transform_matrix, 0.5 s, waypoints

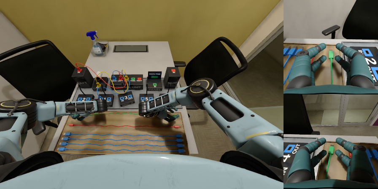R 369 -214 68, 5 -91 -42, -100 -5 0, 23, tips 19 -19 131, 19 20 131, -19 20 131, -19 -19 131. L 375 435 68, -1 91 -42, 100 2 0, 23, tips 19 20 131, 19 -19 131, -19 -19 131, -19 19 131. Base. Head 0 57. Camera 123 1 685, 54 0 -84, 0 -100 0
right matrix: 0.024 -0.999 0.048 0.369 -0.419 -0.053 -0.906 -0.214 0.908 0.002 -0.420 0.068; gripper: 0.023; thumb: 0.019 -0.019 0.131; index: 0.019 0.020 0.131; middle: -0.019 0.020 0.131; ring: -0.019 -0.019 0.131
left matrix: -0.010 1.000 -0.012 0.375 0.424 0.015 0.905 0.435 0.905 0.004 -0.425 0.068; gripper: 0.023; thumb: 0.019 0.020 0.131; index: 0.019 -0.019 0.131; middle: -0.019 -0.019 0.131; ring: -0.019 0.019 0.131
base: 0.000 0.000 0.000
head: -0.002 1.000

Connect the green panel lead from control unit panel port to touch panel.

right matrix: -0.058 -0.992 -0.115 0.371 -0.420 0.128 -0.898 -0.213 0.906 -0.004 -0.424 0.040; gripper: 0.008; thumb: 0.019 -0.011 0.130; index: 0.019 0.012 0.130; middle: -0.019 0.011 0.130; ring: -0.019 -0.011 0.130
left matrix: -0.011 0.999 -0.038 0.377 0.420 0.039 0.907 0.437 0.907 -0.006 -0.420 0.040; gripper: 0.000; thumb: 0.019 0.003 0.126; index: 0.019 0.000 0.124; middle: -0.019 0.000 0.124; ring: -0.019 0.001 0.124
